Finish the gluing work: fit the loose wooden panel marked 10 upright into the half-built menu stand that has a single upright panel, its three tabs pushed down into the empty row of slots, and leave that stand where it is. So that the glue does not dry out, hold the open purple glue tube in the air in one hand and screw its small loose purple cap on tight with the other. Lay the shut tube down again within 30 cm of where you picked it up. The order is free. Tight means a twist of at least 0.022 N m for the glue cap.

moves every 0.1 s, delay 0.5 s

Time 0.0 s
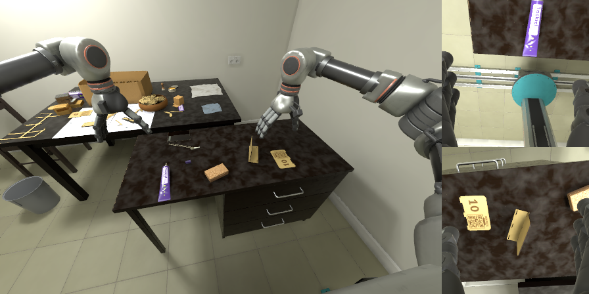C541 R557586378500600500402500481126t500425645i523574647m500574647r477574647e619540324 L418578362500600500598500519126t500576645i523426647m500426647r477426647e376532291

hold
B500498500
B500491500
B500482500
B500474500
B501466500
B501458500
B500451501
B500446501
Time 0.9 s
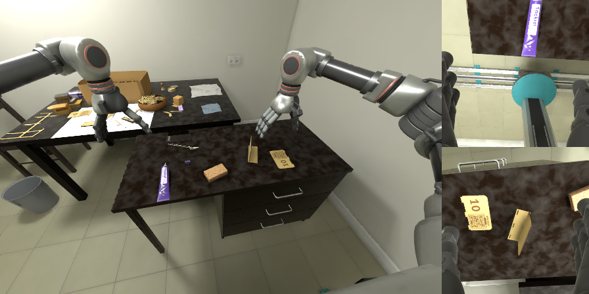C541 R557585378500600500402500481126t500425645i523574647m500574647r477574647e619540324 L418578362500600500598500519126t500576645i523426647m500426647r477426647e376532291

B501441501
B501437500
B500433500
B500431501
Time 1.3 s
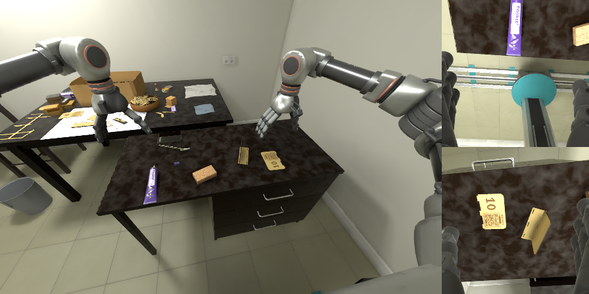C541 R557586378500600500402500481126t500425645i523574647m500574647r477574647e617540323 L418578362500600500598500519126t500576645i523426647m500426647r477426647e374532290

B501431501
B501431500
B500433500
B500435501
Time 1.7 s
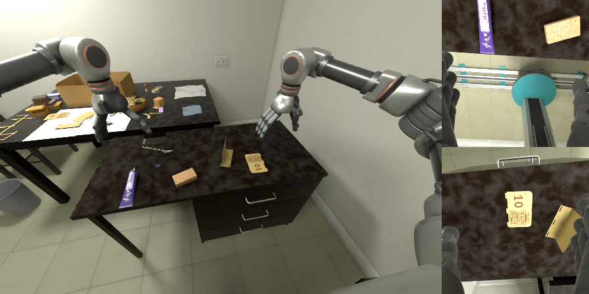C541 R557586378500600500402500481126t500425645i523574647m500574647r477574647e615540323 L418578362500600500598500519126t500576645i523426647m500426647r477426647e373532290

B500439501
B500443501
B501448500
B500455500
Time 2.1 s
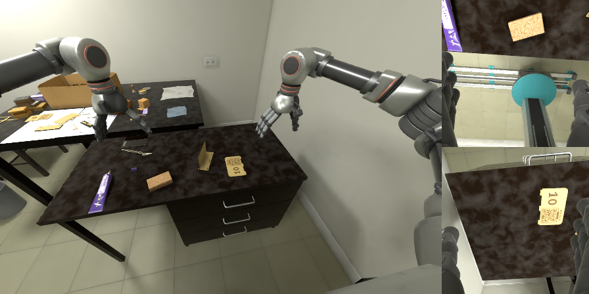C541 R557586378500600500402500481126t500425645i523574647m500574647r477574647e615540323 L418578362500600500598500519126t500576645i523426647m500426647r477426647e372532290

B499462500
B501470500
B501478500
B499486500
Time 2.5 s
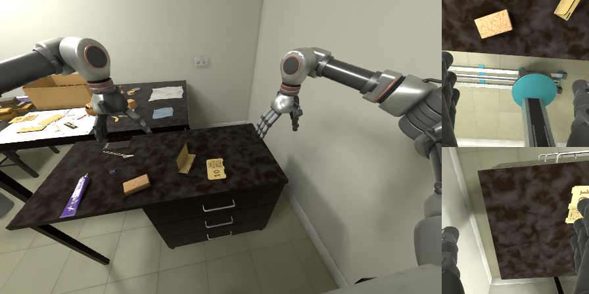C541 R557586378500600500402500481126t500425645i523574647m500574647r477574647e616540323 L418577362500600500598500519126t500576645i523426647m500426647r477426647e373532291

hold
hold
hold
hold
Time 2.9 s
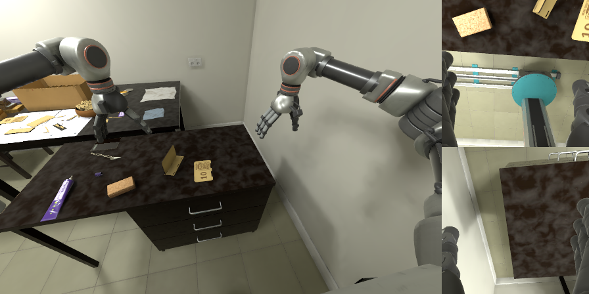C541 R557586378500600500402500481126t500425645i523574647m500574647r477574647e617540324 L418577362500600500598500519126t500576645i523426647m500426647r477426647e374532291

hold
hold
hold
hold
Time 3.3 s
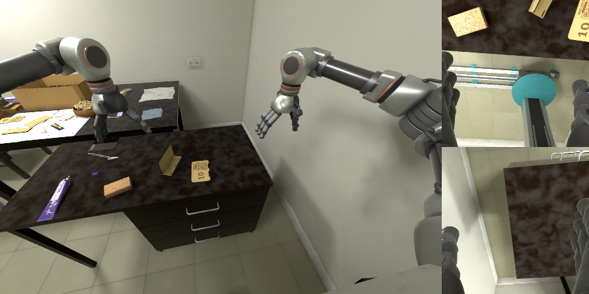C541 R557586378500600500402500481126t500425645i523574647m500574647r477574647e619540324 L418577362500600500598500519126t500576645i523426647m500426647r477426647e376532291

hold
hold
R488500501500493500500t500502500i500498500m500498500r500498500 Lt500497500i500503500m500503500r500503500
R475501501500485500500t500508500i500492500m500492500r500492500 Lt500491500i500508500m500508500r500509500
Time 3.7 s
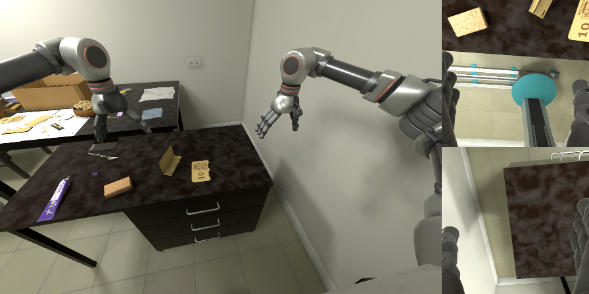C541 R557586378500600500402500481126t500425645i523574647m500574647r477574647e618540324 L418578362500600500598500519126t500576645i523426647m500426647r477426647e376532291

R463502502500479500500t500512500i500488500m500488500r500488500 Lt500488500i500512500m500512500r500512500
R455502502500474500500t500511500i500489500m500489500r500489500 Lt500489500i500511500m500511500r500511500
R453503502500472500500t500509499i500490499m500490499r500490499 Lt500492500i500511500m500511500r500511500
R455505502500471500500t500507499i500489499m500489499r500489499 Lt500493500i500511500m500511500r500511500
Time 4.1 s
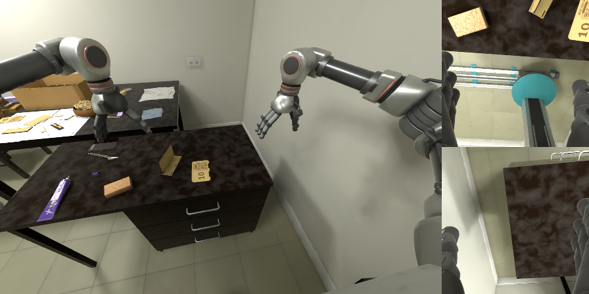C541 R556586378500600500402500480126t500425645i523574647m500574647r477574647e619540324 L418578362500600500598500519126t500576645i523426647m500426647r477426647e376532291

R457507503500471500500t500506500i500490500m500490500r500490500 Lt500494500i500511500m500511500r500511500
R458507503501471501500t500506500i500495500m500495500r500495500 Lt500494500i500511500m500511500r500511500
R460508502501471501500t500507500i500497500m500497500r500497500 Lt500493499i500511500m500511500r500511500
R462510501500471500500t500501500i500497500m500497500r500497500 Lt500492499i500511500m500511500r500511500
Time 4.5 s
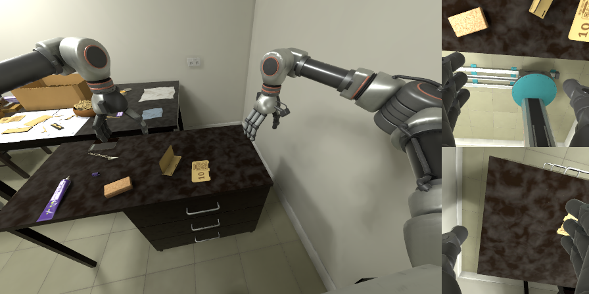C541 R540586379500600500415500448106t500437646i523561647m500561647r477561647e608540330 L418578362500600500598500519106t500563645i523439647m500439647r477439647e376532291

R464512502500471500500t500512501i500491500m500491500r500491500 Lt500491500i500511500m500511500r500511500
R466512502501471500500t500502499i500499500m500499500r500499500 Lt500490500i500512500m500512500r500512500
R468513501501471501500t500507500i500498500m500498500r500498500 Lt500490500i500512500m500512500r500512500
R470515501500471501500t500499499i500504500m500504500r500504500 Lt500490500i500506500m500506500r500505500
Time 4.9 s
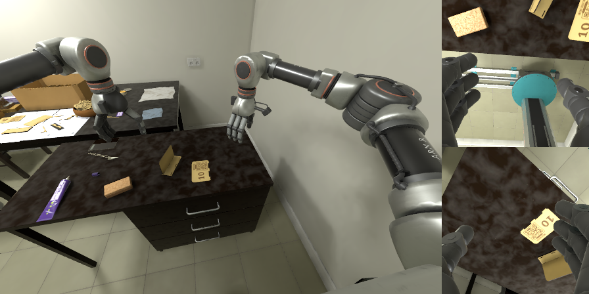C541 R520589380500600500446500416090t500443645i523551647m500551647r477551647e593541337 L418578362500600500598500519086t500557646i523452647m500452647r477453647e376532291

R472516502500471500500 Lt500491500i500506500m500506500r500506500
R474518502500471500500 Lt500488500
R476519501500471500500 Lt500488500
R478519501501471500500 Lt500496499i500503499m500503499r500503499
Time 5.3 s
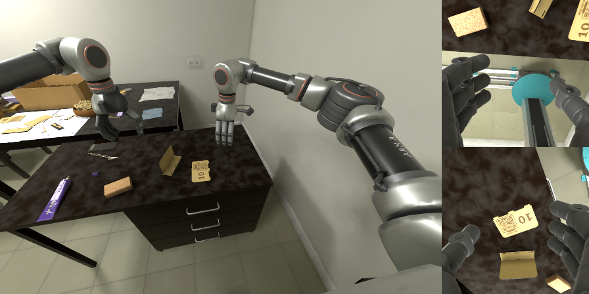C541 R505594380500600500488500401079t500450645i523546647m500546647r477546647e579543340 L418578362500600500598500519063t500547645i523466647m500466647r477466647e376532291

R480521501501471501500 Lt500487497i500508498m500508498r500508498
R481522501500471501500 Lt500496500i500501500m500501500r500500499
R483524500500471500500 Lt500490498i500504499m500504499r500503499
R485525500501471500500 Lt500501501i500497501m500497501r500496501
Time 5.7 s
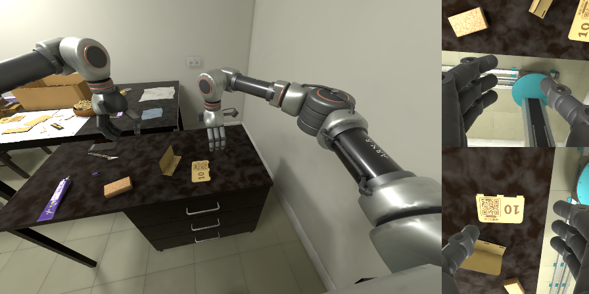C541 R493602381500600499531499405082t500449645i523549647m500549647r477549647e567547342 L418578362500600500598500519045t500536645i523473647m500473647r477473647e376532291

R487526501501471501500
R489527501500471501500
R491528500500471500500 Li500498500m500498500
R492530500501471500500
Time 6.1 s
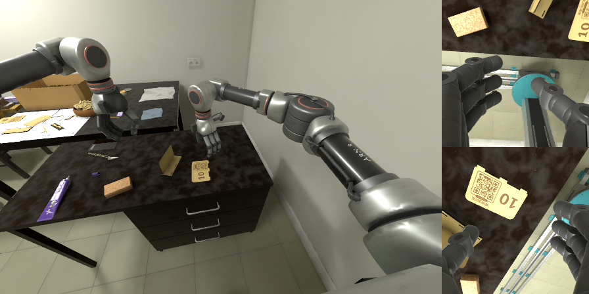C541 R484611381500600499569499428083t500449645i523549647m500549647r477549647e557552342 L418578362500600500598500519032t500527644i523477646m500477646r477477646e376532291

R495530501501473500500
R497528500500475500500
R498522500500479500500
R499516500500485500500
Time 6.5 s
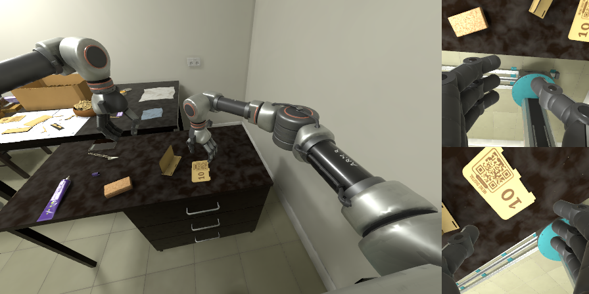C541 R478623381500600499594500465083t500449645i523549647m500549647r477549647e551558341 L418578362500600500598500519034t500527645i523475647m500475647r477474647e376532291

R500509500500493500500
hold
hold
hold
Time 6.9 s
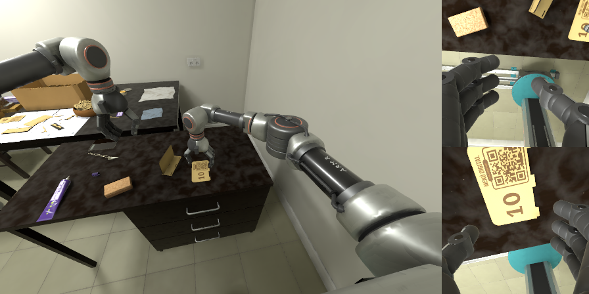C541 R476636381500600500600500504083t500449645i523549647m500549647r477549647e547565340 L418578362500600500598500519036t500527645i523474647m500474647r477474647e376532291

R499510500
R498521499
R498528499
R498530499
R499526500
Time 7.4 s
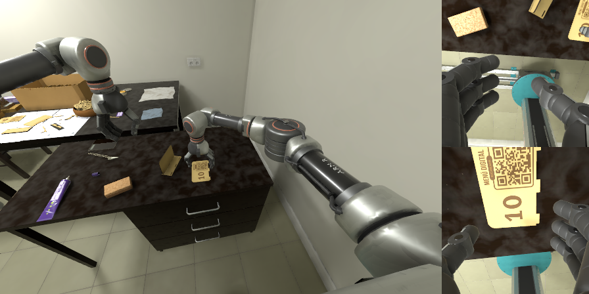C541 R476639382500600500599500514083t500449645i523549647m500549647r477549647e546568339 L418578362500600500598500519036t500527645i523474647m500474647r477474647e376532291

R499519500
R500514499
R500511500
R500506500
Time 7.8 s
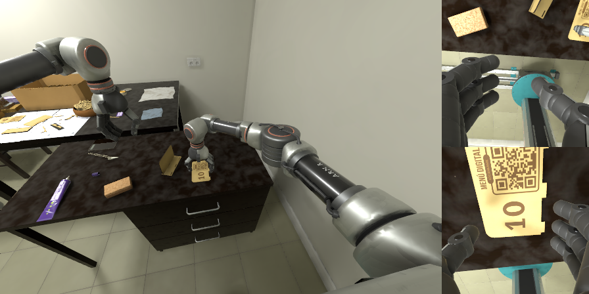C541 R475648381501600500599500514083t500449645i523549647m500549647r477549647e544572338 L418578362500600500598500519036t500527645i523474647m500474647r477474647e376532291

R500504500
R500504500500499500500
hold
Rt500505500i500497500m500497500r500497500
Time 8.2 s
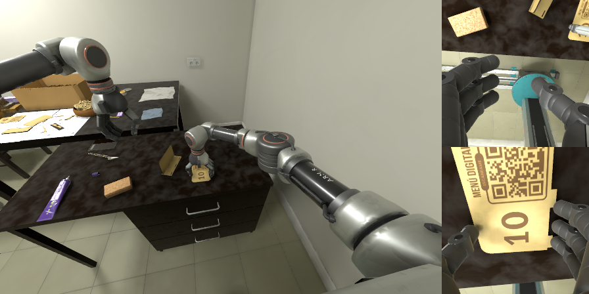C541 R475656381500600500599500514083t500449645i523549647m500549647r477549647e541577336 L418578362500600500598500519036t500527645i523474647m500474647r477474647e376532291

Rt500511500i500491500m500491500r500491500
Rt500514500i500487500m500488500r500487500
Rt500512500i500487500m500487500r500487500
Ri500494500m500495500r500494500
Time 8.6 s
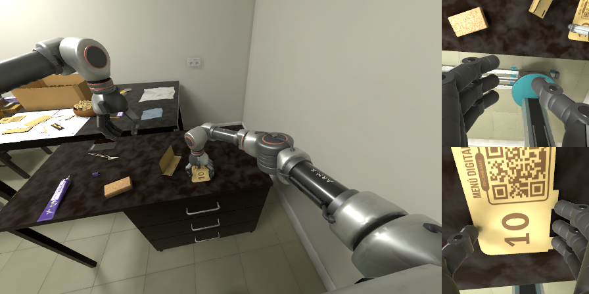C541 R475657381500600500599500514084t500448645i523550646m500550646r477550646e541577336 L418578362500600500598500519036t500527645i523474647m500474647r477474647e376532291

Rt500496500i500499500m500499500r500499500
Rt500509500i500493500m500494500r500493500
Rt500522497i500486499m500487499r500486499
Rt500533493i500481498m500481497r500481498
hold
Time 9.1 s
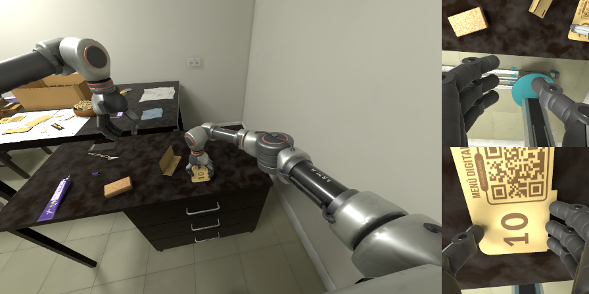C541 R475656381501600500599499514068t500455645i523544646m500540646r477544646e541577336 L418578362500600500598500519036t500527645i523474647m500474647r477474647e376532291

hold
R500494500
R500482500
R500467501
R500458500
R500453499
R500453500
R500457501
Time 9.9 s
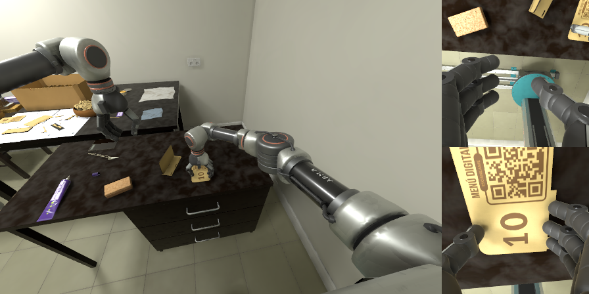C541 R475656381501600500599499514065t500455645i523544646m500538646r477544646e541577336 L418578362500600500598500519036t500527645i523474647m500474647r477474647e376532291

R500461500
R500469499
R500478500
R500489500
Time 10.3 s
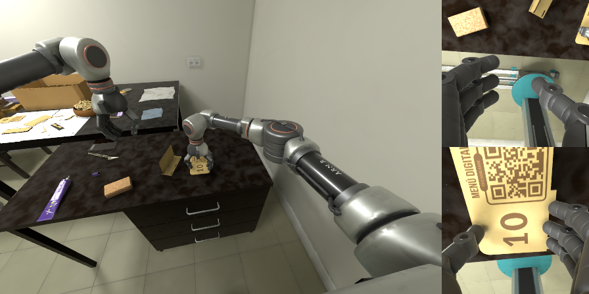C541 R475639381500600500599500514065t500455645i523544646m500538646r477544646e546567339 L418577362500600500598500519036t500527645i523474647m500474647r477474647e376532291

hold
hold
hold
R500500500
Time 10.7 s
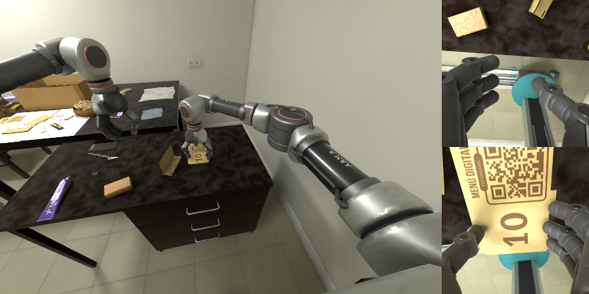C541 R475622381500600500599500515065t500455645i523544646m500538646r477544646e547558340 L418578362500600500598500519036t500527645i523474647m500474647r477474647e376532291

B500500495
B500500481
B500500464
B500500454
B500500456
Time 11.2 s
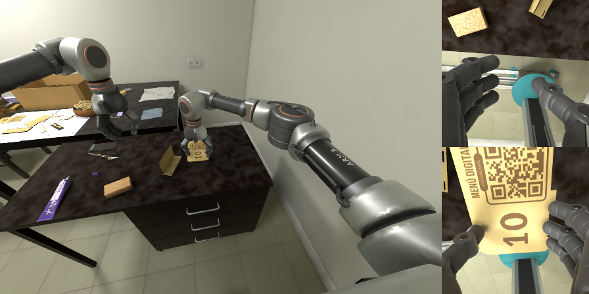C541 R475619381500600500599500515065t500455645i523544646m500538646r477544646e547557340 L418578362500600500598500519036t500527645i523474647m500474647r477474647e376532291

B500500469
hold
hold
hold
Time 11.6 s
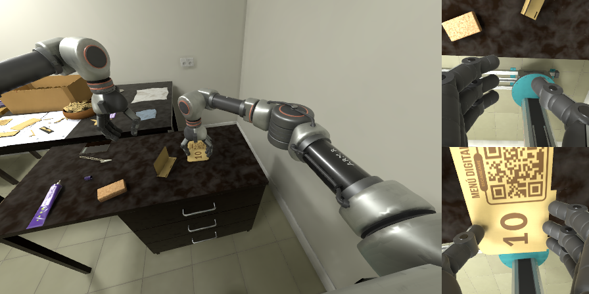C541 R475619381501600500599499515065t500455645i523544646m500538646r477544646e548557340 L418578362500600500598500519036t500527645i523474647m500474647r477474647e377532291

hold
hold
hold
hold
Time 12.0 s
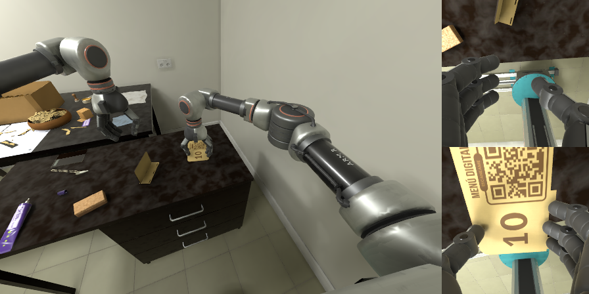C541 R475619381500600500599500514065t500455645i523544646m500538646r477544646e547557340 L418578362500600500598500519036t500527645i523474647m500474647r477474647e376532291

hold
R496490499502498506500 L505490504504501494500
R492480498504496514500 L512479510508503488500
R488470496506495520500 L518474513512505484500
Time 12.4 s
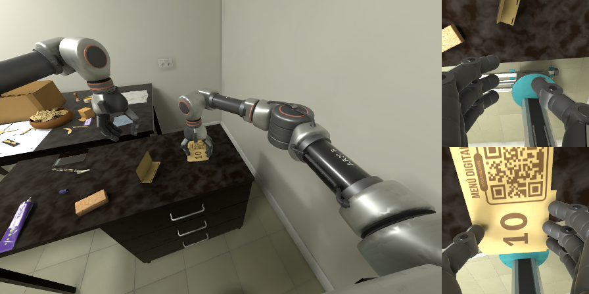C541 R475619381500600500599500515065t500455645i523544646m500538646r477544646e547557340 L418578362500600500598500519036t500527645i523474647m500474647r477474647e376532291

R486464495507494524500 L522474516515505480500
R484460495508494526500 L523481517517505477500
R483461495509494527500 L523491518518505477500
R483463495510494526500 L523501518519505478500
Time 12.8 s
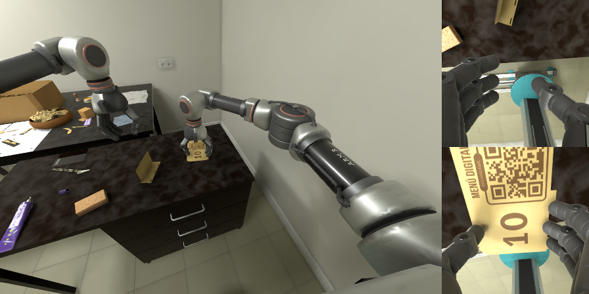C541 R475617381497600501599503516065t500455645i523544646m500538646r477544646e549556340 L419576363504600502598496519036t500527645i523474647m500474647r477474647e376532290

R485466496510494524500 L522509516518505480500
R488473497508496519500 L517512512514503484500
R492481498505497513500 L512511509510502488500
R496490499503499507500 L506507504506501493500
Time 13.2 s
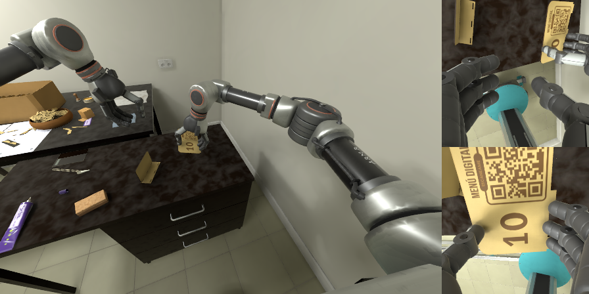C541 R467602379464593510591533526065t500455645i523544646m500538646r477544646e565556342 L428566370532592522594466507036t500528645i523474646m500474646r477474647e371537288

R498497500501500503500 L502503501
hold
R500500500
L500501500
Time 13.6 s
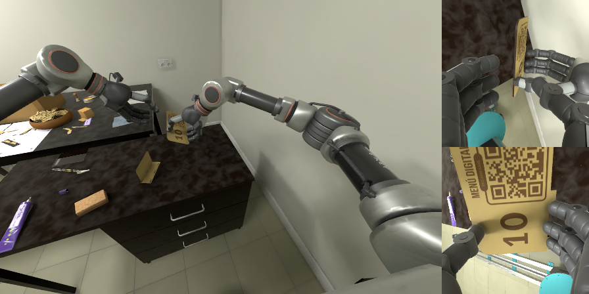C541 R460587377434573517573557539065t500455645i523544646m500538646r477544646e576561341 L438567377557572539581442490036t500528645i523474646m500474646r477474647e366550285

hold
L500501500
L501501500
hold
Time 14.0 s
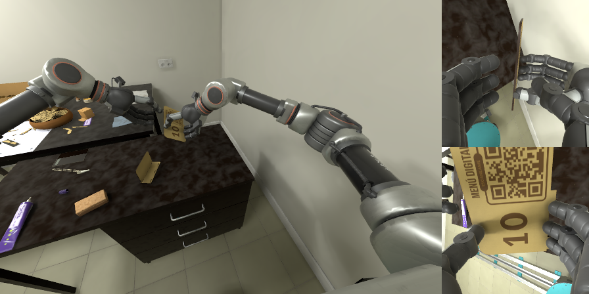C541 R459584377429568518568560541065t500455645i523544646m500538646r477544646e578562341 L440569378562566543577437486036t500528645i523474646m500474646r477474647e365554284

hold
hold
L507508505t500495500i500505500m500505500r500505500
L514515510
L516517512500500501500t500495500i500505500m500505500r500505500
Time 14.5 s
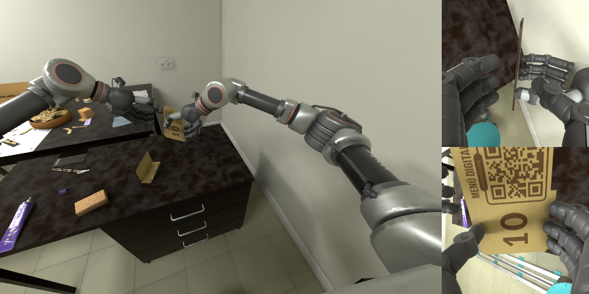C541 R459584377429568518568560541065t500455645i523544646m500538646r477544646e578562341 L440569378562566543577437486036t500528645i523474646m500474646r477474647e366555284

L514514510t500495500i500505500m500505500r500505500
L508508505t500495500i500505500m500505500r500505500
Lt500495500i500505500m500505500r500505500
Lt500495500i500505500m500505500r500505500
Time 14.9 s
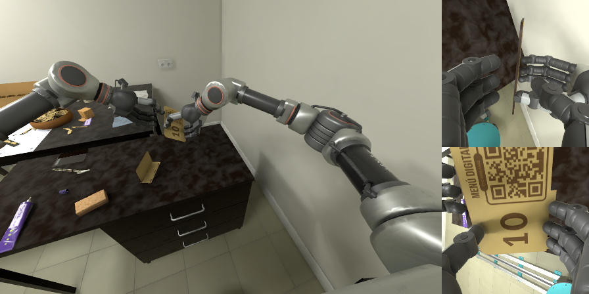C541 R459584377429568518568560541065t500455645i523544646m500538646r477544646e578562341 L442572380562566542577438486032t500526645i523476647m500476647r477476647e366555285

Lt500495500i500505500m500505500r500505500
Lt500495500i500505500m500505500r500505500
Lt500495500i500505500m500505500r500505500
Lt500495500i500505500m500505500r500505500
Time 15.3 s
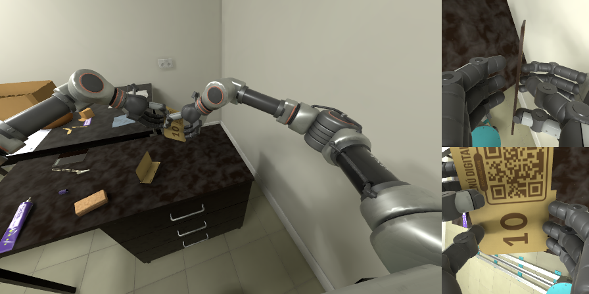C541 R459584377429568518568560541065t500455645i523544646m500538646r477544646e577562341 L447576383561567542577438486020t500520645i523482647m500482647r477482647e370557289

Lt500495500i500505500m500505500r500505500
Lt500499500i500505500m500505500r500505500
Lt500499500i500502500m500502500r500503500
Lt500491496i500503498m500503498r500503498
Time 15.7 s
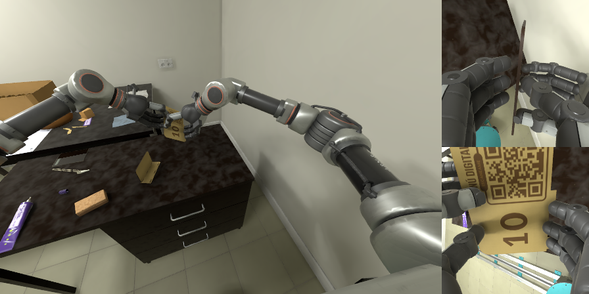C541 R459584377429568518568560541065t500455645i523544646m500538646r477544646e577562341 L447576383561567543577438486010t500515645i523487647m500487647r477487647e370557289

Lt500480489i500509495m500509495r500508495
Lt500471482i500514493m500514493r500514493
Li500514493m500514493r500514493
L499499500
Li500514493
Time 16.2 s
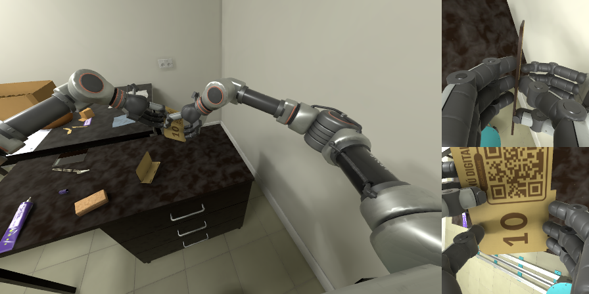C541 R459584377429568518568560541065t500455645i523544646m500538646r477544646e577562341 L447576383561567543577438486000t500511645i523493646m500494646r477494646e370557289

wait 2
Rt500529495i500484499m500486499r500484499
Rt500512500i500496501m500499501r500496501
Rt500492501i500509501m500514501r500509501
Rt500485500i500514500m500520500r500514500
Rt500482499i500515499r500515499
Rt500484498i500508499r500508499
Rt500491498
Rt500498500
Rt500502501
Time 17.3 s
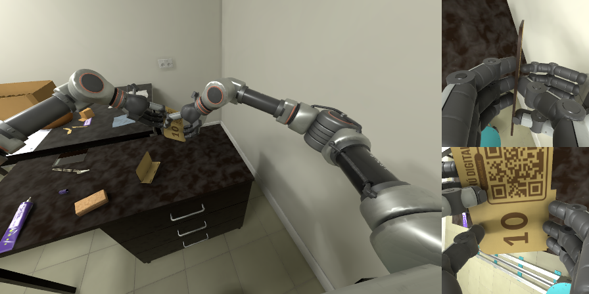C541 R459584377429568518568560541067t500456645i523544647m500540647r477545647e577562341 L447576383561567543577438486000t500509644i523494645m500494646r477494645e370557289

hold
hold
Rt500501500
R505495498
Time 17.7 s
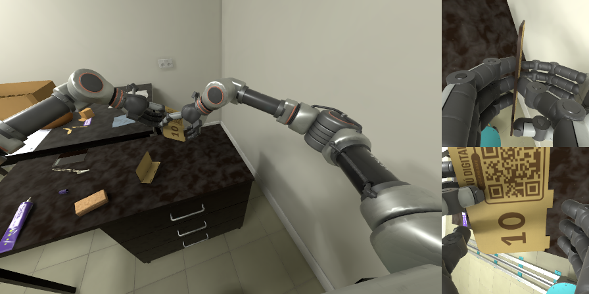C541 R459584377429568518568560541102t500438644i523558647m500558647r477558647e578562341 L447576383561567543577438486000t500509644i523494645m500494645r477494645e370557289

R514487496
R525478495
R534471495
R538479503498501500500
R539497519496503501500
